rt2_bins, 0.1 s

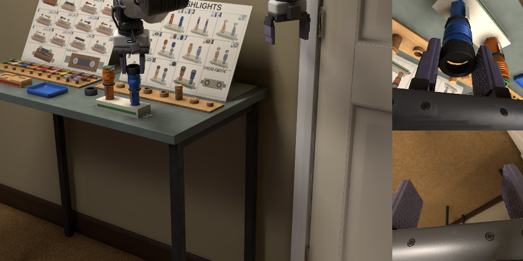R 103 -251 206, 0 -3 -100, 4 -100 3, 94. L 191 173 137, 12 -4 -99, 31 95 0, 39. Base. Camera -1505 541 609, 89 -29 -36, -31 -95 -1

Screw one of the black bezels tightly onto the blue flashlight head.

0 128 128 128 128 128 128 0 129 128 127 131 140 128 254 128 128 128
